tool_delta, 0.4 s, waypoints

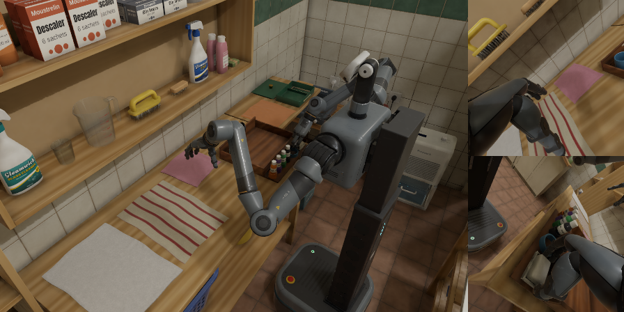R 339 1112 1513, -18 96 21, -58 7 -81, 60, tips 15 10 123, 27 86 125, 6 86 125, -14 43 56. L -123 885 1090, 0 100 0, 77 0 -64, 96, tips 17 13 122, 29 -106 123, 6 -107 125, -18 -107 121. Base. Camera 1969, 0 62 78, 100 0 0

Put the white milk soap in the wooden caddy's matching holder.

R478508454500501500509t501493500i501506500m500505500r500499504 L500500500 B500500500
